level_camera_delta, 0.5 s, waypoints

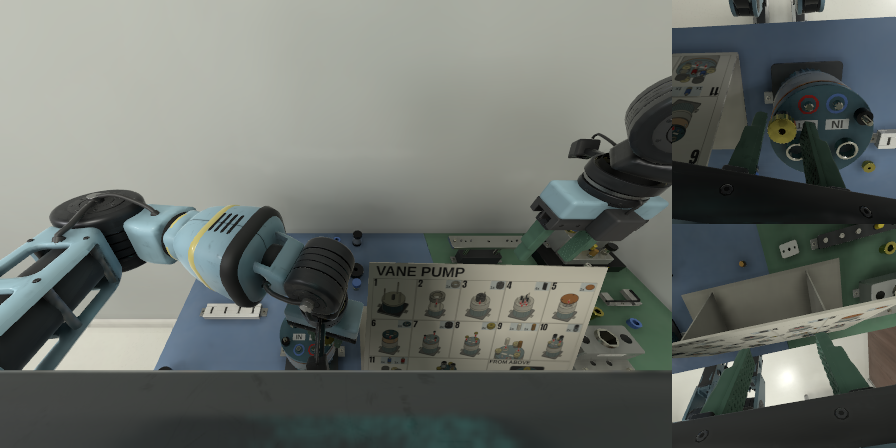R 330 302 232, 0 100 0, 100 0 -1, 60. L -17 462 159, 1 100 0, -96 1 27, 33. Base. Head 0 46. Camera 623, 0 72 70, 100 0 0

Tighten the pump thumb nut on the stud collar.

R500500500 L500500500500489500488 B500500500
